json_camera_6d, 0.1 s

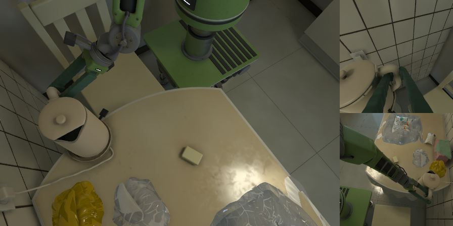R -357 -57 651, -78 44 45, -30 -89 35, 23. Camera 1582, 5 -35 -93
{"arm": {"position": [-0.357, -0.057, 0.651], "rotation": [-0.554, -0.133, -0.822, -0.302, -0.887, 0.348], "gripper": 0.023}}

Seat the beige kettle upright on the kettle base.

{"arm": {"position": [-0.355, -0.057, 0.647], "rotation": [-0.573, -0.155, -0.805, -0.303, -0.872, 0.384], "gripper": 0.000}}
